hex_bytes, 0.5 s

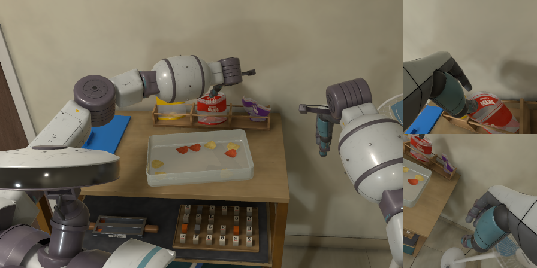R 319 719 945, 0 100 0, 18 0 98, 31, tips 22 32 153, 30 84 155, 6 83 154. L -1 782 1404, -17 93 34, 42 38 -83, 13, tips 22 -35 153, 23 -82 155, 9 -54 92. Camera 947, -2 58 82, 100 4 0

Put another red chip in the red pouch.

800800800800800800BDB8008008008008008008008008007E1881656781863940E45800800800800800800800800800
